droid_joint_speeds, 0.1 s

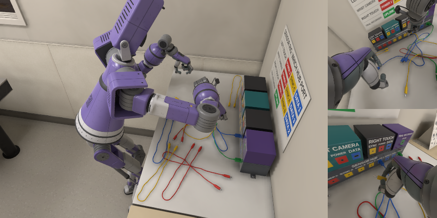R joints 100 37 -97 109 -133 103 -16, 517 -168 85, 35 14 -93, 12 -99 -10, 0, tips 17 37 105, 19 56 108, 7 45 63, -10 43 55. L joints 41 25 0 133 49 -104 10, 421 153 169, -2 -17 -99, -89 45 -6, 14, tips 17 -26 107, 17 -68 108, 6 -43 74, -10 -40 66. Torso joints 467. Base. Camera -40 -968 1041, 20 69 -69, 95 -31 -3

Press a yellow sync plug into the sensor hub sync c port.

[0.09, -0.22, -0.18, -0.58, 0.49, 0.03, 0.84, 1.00, 0.000, 0.000, 0.000, 0.000, 0.000, 0.000, 0.000, 0.000, 0.000, 0.000, 0.000, 0.000, -0.01, 0.00, -0.01, 0.00, -0.01, 0.01, 0.00, 0.85, 0.000, 0.000, 0.000, 0.000, 0.000, 0.000, 0.000, 0.000, 0.000, 0.000, 0.000, 0.000, 0.002, 0.000, 0.000, 0.00]
